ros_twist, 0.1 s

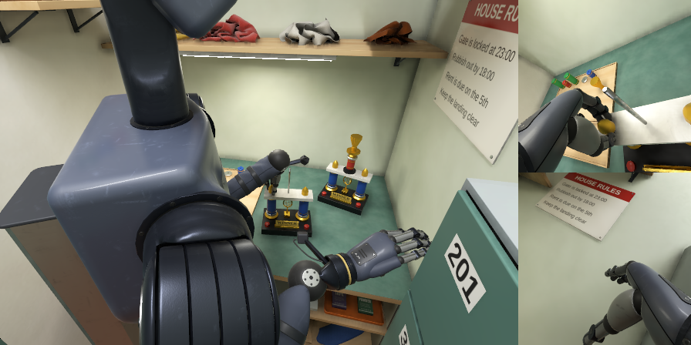R 469 -84 1138, 84 -2 -54, 54 -2 84, 96, tips 15 -12 123, 21 106 124, 4 106 125, -13 107 122, -28 104 102. L 362 427 969, 0 0 -100, -2 -100 0, 21, tips 15 -29 124, 23 -65 125, 6 -65 125, -10 -40 65, -21 -39 59. Base. Camera 78 -360 1602, 24 80 -55, 96 -29 -1

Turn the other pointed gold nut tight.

right_twist: {linear: {x: 0.000, y: 0.000, z: 0.000}, angular: {x: 0.00, y: 0.00, z: 0.00}}
right_gripper: {position: 0.096}
right_thumb: {thumb_x: 0.000, thumb_y: 0.000, thumb_z: 0.000}
right_index: {index_x: 0.000, index_y: 0.000, index_z: 0.000}
right_middle: {middle_x: 0.000, middle_y: 0.000, middle_z: 0.000}
right_ring: {ring_x: 0.000, ring_y: 0.000, ring_z: 0.000}
right_little: {little_x: 0.000, little_y: 0.000, little_z: 0.000}
left_twist: {linear: {x: 0.000, y: 0.000, z: 0.000}, angular: {x: 0.00, y: 0.01, z: -0.98}}
left_gripper: {position: 0.004}
left_thumb: {thumb_x: 0.011, thumb_y: -0.109, thumb_z: -0.032}
left_index: {index_x: -0.013, index_y: 0.048, index_z: -0.012}
left_middle: {middle_x: 0.000, middle_y: 0.054, middle_z: -0.014}
left_ring: {ring_x: 0.010, ring_y: 0.000, ring_z: -0.025}
left_little: {little_x: 0.000, little_y: 0.000, little_z: 0.000}
cmd_vel: {linear: {x: 0.000, y: 0.000}, angular: {z: 0.00}}
